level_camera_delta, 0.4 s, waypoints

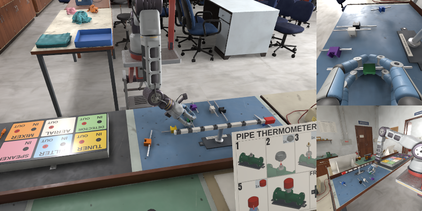R 162 697 855, 74 65 16, 20 1 -98, 0, tips 18 -9 142, 18 5 141, -18 19 146, -18 -19 146. Base. Camera 681, 0 59 81, 100 0 0

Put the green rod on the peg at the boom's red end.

R507483499500500500520t500491505i500513506m500498501r500501501 B500500500
